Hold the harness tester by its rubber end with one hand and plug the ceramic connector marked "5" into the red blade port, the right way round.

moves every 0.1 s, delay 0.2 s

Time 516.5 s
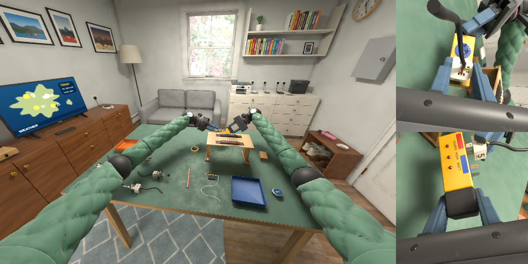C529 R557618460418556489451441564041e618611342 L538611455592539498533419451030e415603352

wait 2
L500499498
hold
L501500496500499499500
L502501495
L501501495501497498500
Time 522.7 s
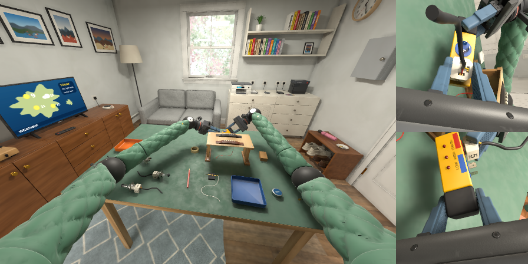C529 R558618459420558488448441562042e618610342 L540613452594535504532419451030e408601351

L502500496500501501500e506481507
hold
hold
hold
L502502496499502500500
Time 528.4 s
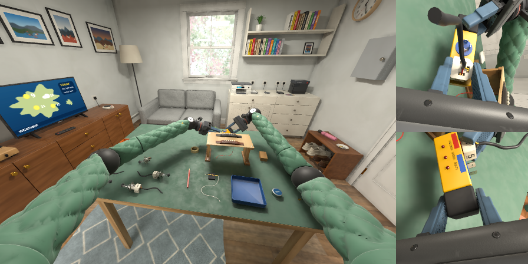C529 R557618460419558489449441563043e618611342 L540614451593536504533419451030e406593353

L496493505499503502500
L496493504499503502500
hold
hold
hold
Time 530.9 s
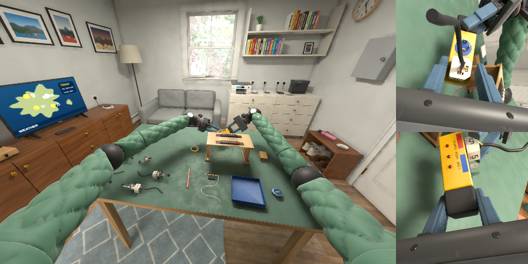C529 R557617460418556489451441564041e618611342 L536611454592540497533420451043e407589354

R500500496496502499500 L472472484
R501502493492505497500 L483472478
R502504491488507495500 L491475478
R503505489486508494500 L494481483
R503506488485509493500 L496489491
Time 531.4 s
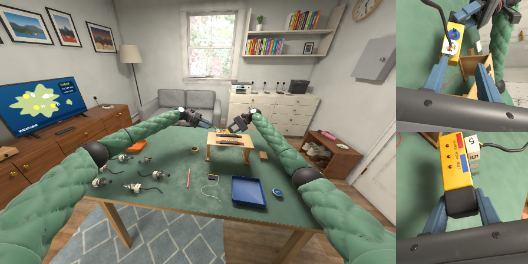C529 R558619458419558489452447570041e620611341 L523599448592540497533420450043e392584350

R503506488485509493500
R502506489484508493500 L499498498
R502506489485508493500 L499498498
R502507489486508493500
R502510490487508494500
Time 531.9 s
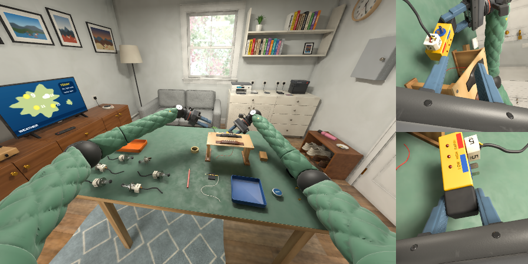C529 R559623453425564484459475588041e624611339 L522595445592540497533420450043e390583349

R501513493489506495500 L499498499
R501516495491505496500
R500515497494504497500
R500512498496503498500
R499506499
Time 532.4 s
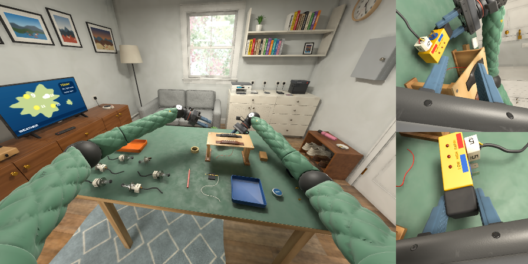C529 R560631450430568479469497595041e624613338 L522595445592540497533420450043e390583349

R499501499499500500500
hold
hold
hold
hold
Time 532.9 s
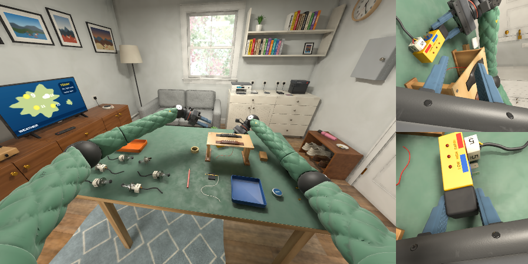C529 R560633450430568478470500596041e624613338 L522595445592540497533420450043e390583349

R499499498501500499517
hold
hold
R499499499
hold
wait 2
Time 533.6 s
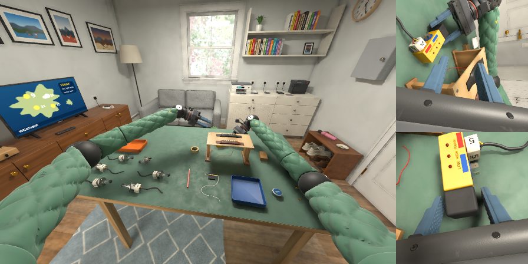C529 R560634450430568479470500596058e624613338 L522595445592540497533420450043e390583349

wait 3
R503493500
R511486503
R520475505
R525465507
R524460506
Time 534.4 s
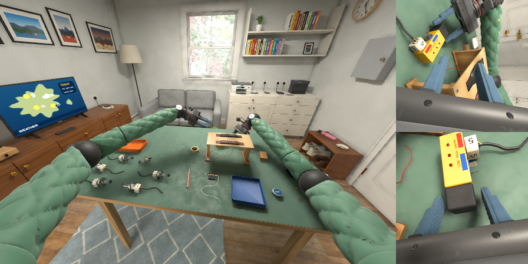C529 R565629451430568479470500596058e625610339 L522595445592540497533420450043e390583349

R519459505
R514465503
R510470502
R505480501
R502490499
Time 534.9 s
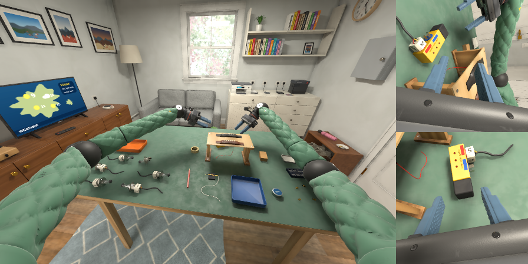C529 R574611454430568479470500596058e627599342 L522595445592540497533420450043e390583349

hold
hold
hold
hold
hold
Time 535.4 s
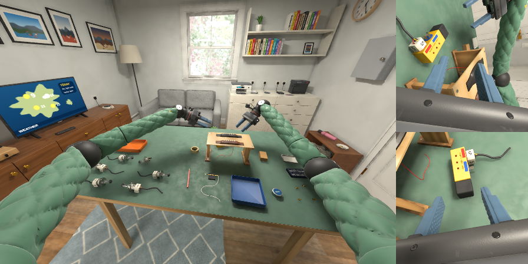C529 R575609454430568479471500596058e627598342 L522595445592540497533420450043e390583349

hold
hold
hold
hold
hold
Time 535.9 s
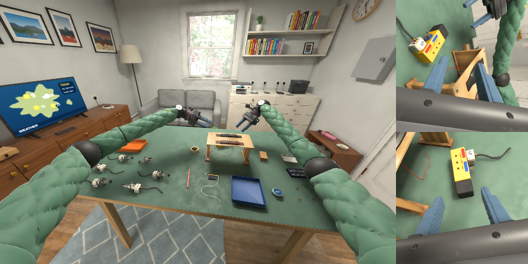C529 R575609454430568479470500596058e628598342 L522595445592540497533420450043e390583349

R499498499
done
